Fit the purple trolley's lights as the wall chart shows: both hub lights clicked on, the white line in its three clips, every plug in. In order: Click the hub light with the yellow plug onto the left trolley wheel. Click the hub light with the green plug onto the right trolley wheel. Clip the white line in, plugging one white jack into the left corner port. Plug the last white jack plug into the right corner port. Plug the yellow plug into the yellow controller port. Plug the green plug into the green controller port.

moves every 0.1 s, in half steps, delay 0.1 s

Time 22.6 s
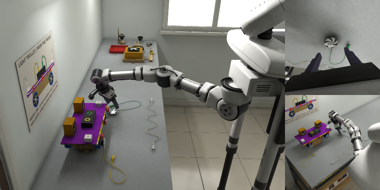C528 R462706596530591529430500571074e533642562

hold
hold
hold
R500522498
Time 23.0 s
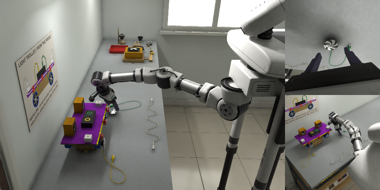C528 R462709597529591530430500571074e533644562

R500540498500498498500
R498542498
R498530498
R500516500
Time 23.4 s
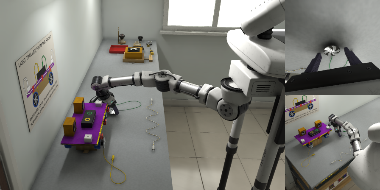C528 R462716596530591530429501571074e532648561

hold
R500500500
hold
R500500500500500500464
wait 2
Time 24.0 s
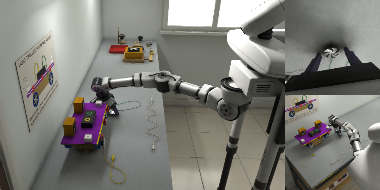C528 R462717596530591530429500571074e532649561

hold
hold
hold
hold
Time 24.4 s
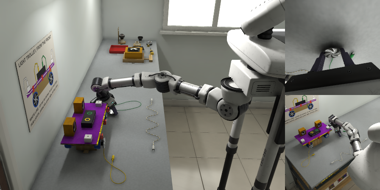C528 R462717596530591530429500571050e532649561

hold
R508478498497502505500
R520460498492506512500
R543462499485510524500
R562478495476514532500
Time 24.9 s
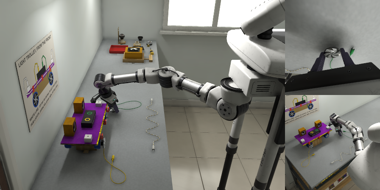C528 R465712596525593526431498572050e536645566

R574486492469516537500e646470598
R578484490466518540500e655484583
R577482486463518539500e662510568
R570482483461518539500e656528550
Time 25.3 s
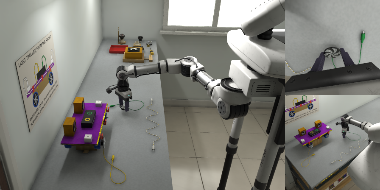C528 R480709594499600504440497580050e566638587

R554484474463520539500
R535484464468522540500
R512486452480524541500
R494486442491528543500
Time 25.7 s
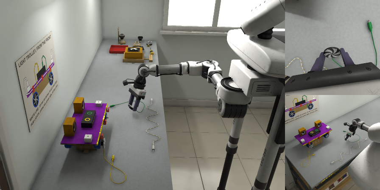C528 R491705588469593483453501589050e596645594

R477486429495532544500
R465486424494532546500
R460488419492530547500
R462488418489528545500e517584492
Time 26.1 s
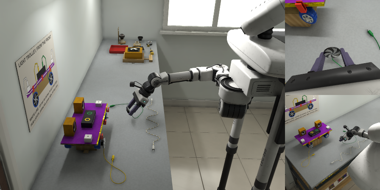C528 R485702572437577490476493597050e610650594

R462486416489524545500e506630482
R459484423489524545500e493658467
R450488437490520539500e473646459
R443496455492514528500e456614458
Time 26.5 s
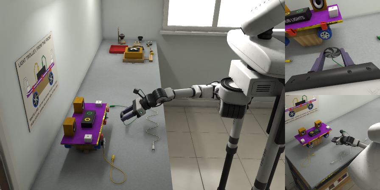C528 R478699557416554497493496600050e611675590

R448502476497508515500e456564475
R462504494
R480504500500500502500
hold
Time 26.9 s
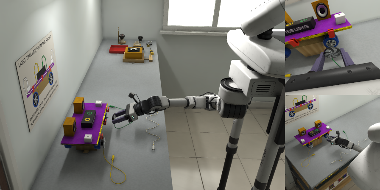C528 R466699551409542501501499600050e602690585

hold
R500500500
hold
R496498501
R494498501
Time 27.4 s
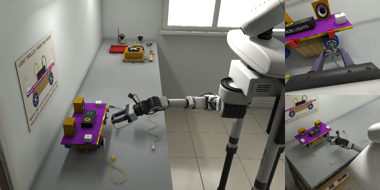C528 R466699550409542500500499600050e602691584

R494498501
R494498501
R494498501
R492498502
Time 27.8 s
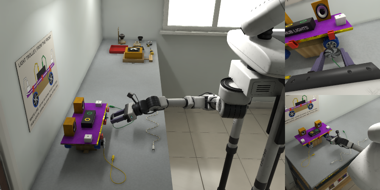C528 R465699551409542500500499600050e601690585

R490498500
R490500500
R490500500
R490500500
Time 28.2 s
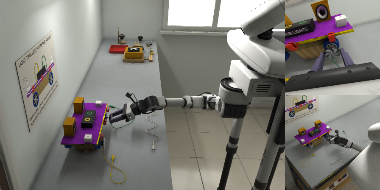C528 R463698551409542500500499600050e599690585

R492500500
R490500502
R488500501
R484500501
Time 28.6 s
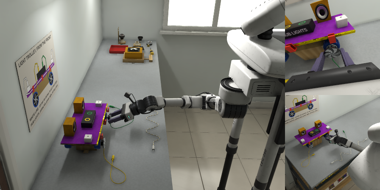C528 R462699551409542500500499600050e597690585

R484500501
R484500501
R500500500500500500500
hold
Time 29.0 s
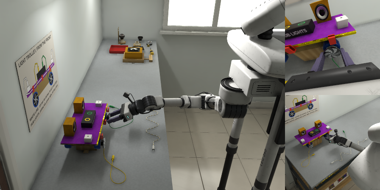C528 R460699551409542500500499600050e596690585

hold
R498500500
hold
hold
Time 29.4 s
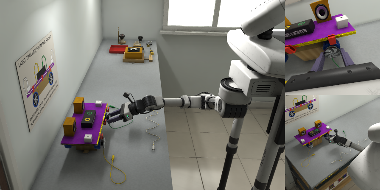C528 R460699551409542500500499600050e596690585

R500500500
hold
hold
hold
R500500500500500500538
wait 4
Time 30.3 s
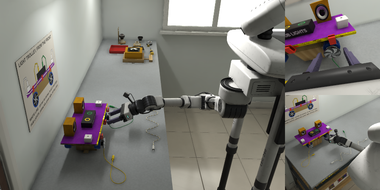C528 R460699551409542500500499600068e596690585

hold
hold
hold
R522490499500500500460
R549478498503500497460
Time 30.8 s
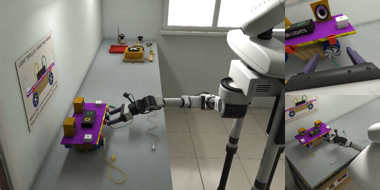C528 R460699551409542500500499600088e596690585

R566476492514496487460
R570484483522490477500e526420533
R560498477530486467500
R550506475533484462460
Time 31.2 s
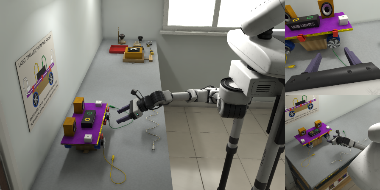C528 R473695549413550502497491600074e603681589

R545508472532480460464
R545508472532476458500
R545506472530474459500
R543506472526474460500
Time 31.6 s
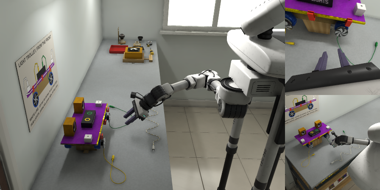C528 R485696542433574506474469591027e597659594

R543506472524472458500
R546504474520470459500
R545504470511464465500
R542504466500458471500
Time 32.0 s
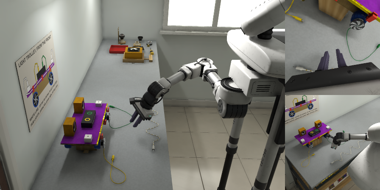C528 R494698536456589508445466577024e588641593

R541502465489454478500
R541502465484454481500
R541502465480452484500
R541500463479450486500
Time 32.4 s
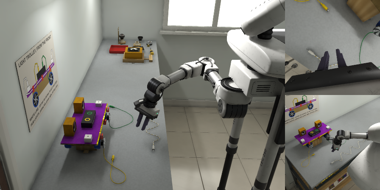C528 R504698529472595488418483555024e589640593

R541500465478450490500
R543502464476452491500
R543506464474452493500
R540514465474456495500
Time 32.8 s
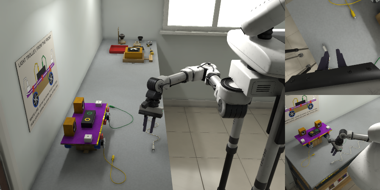C528 R512699522486594468404495527024e593649594

R531538471481466498500
R520558477487478499500
R507556486494490499500
R503540493
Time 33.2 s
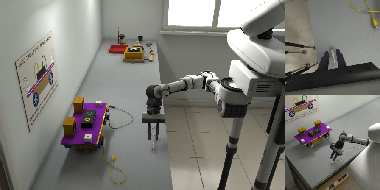C528 R519708515499588452400499501024e595661594

R502522498500500500500
hold
hold
hold
R500512502
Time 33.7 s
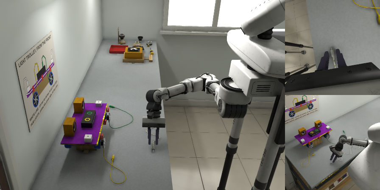C528 R519712515499587451400499501024e595664593

R503526503
R503528503
R502520502
R500510500
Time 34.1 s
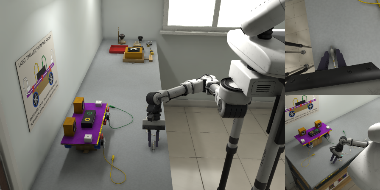C528 R519716515499587451400499500024e596666593

hold
hold
R500500502
R500500502500500498476
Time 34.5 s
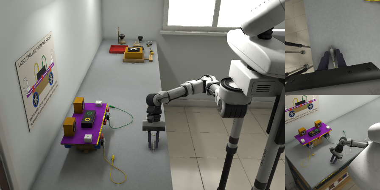C528 R519717515499587451400499501024e596666593

hold
hold
hold
hold
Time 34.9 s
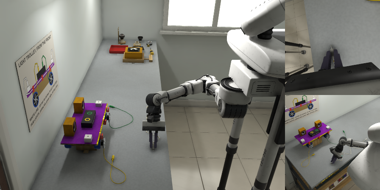C528 R519717515500587451400500501010e596666593

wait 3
R501478512500500502500
R500456531499502504500
R499452564495502507500
R497460593493502508500
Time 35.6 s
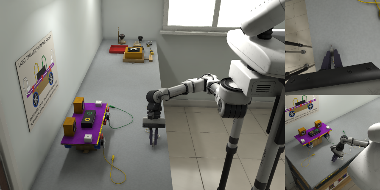C528 R519712519498587451400499501010e598664593

R497464611492504510500
R495466618492504512500
R487470621492504512500
R475474622492504510500
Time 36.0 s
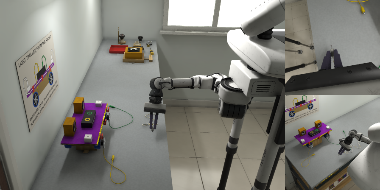C528 R519704541491584447400491504010e612664593

R462480619492504512500
R451486615492506512500
R438492609492506512500
R426498606494504511500
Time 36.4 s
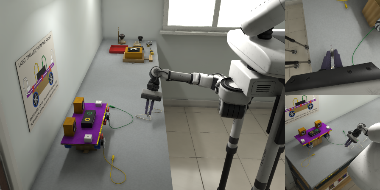C528 R513700564483580442401484507010e611665593

R422502603494504511500
R419502601495506513500
R412496595493506514500
R404488576493508514500
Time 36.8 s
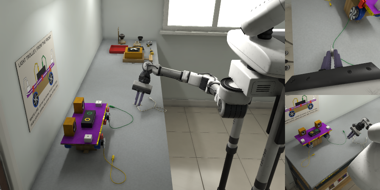C528 R497699587475574438403477511010e594665593

R402470519491508516500
R408452460492508518500
R425444418493508516500
R443444396493506514500
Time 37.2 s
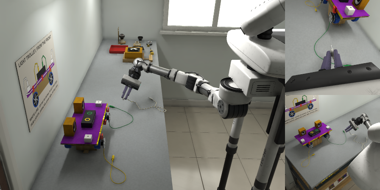C528 R475692596462565434408465519010e576663590

R455446385490504512500
R462446381490504512500
R470450378492506512500e513506503
R474458379492506510500
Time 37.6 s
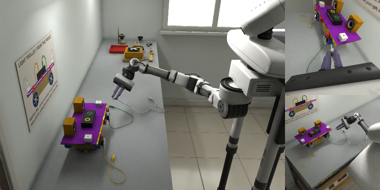C528 R466682576455558432412459524010e578666590

R479472390493502508500
R480488406495500505500
R483500430
R488504453
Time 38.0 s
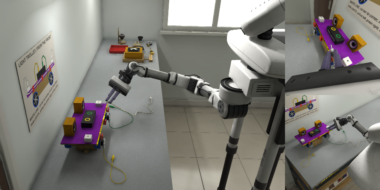C528 R460674550449551431416454528010e578667590

R495504477
hold
hold
hold
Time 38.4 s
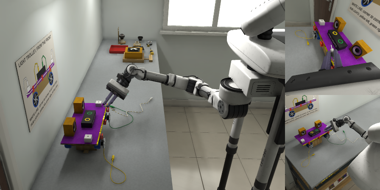C528 R459675543449551431416454529010e577668589

R498514502500502500500
R498526502
R500528500
R500524498
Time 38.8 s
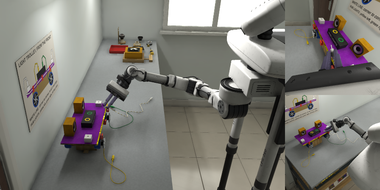C528 R459678544448551431416454529010e577669589

R500522498
R501522496
R504516489
R506506482
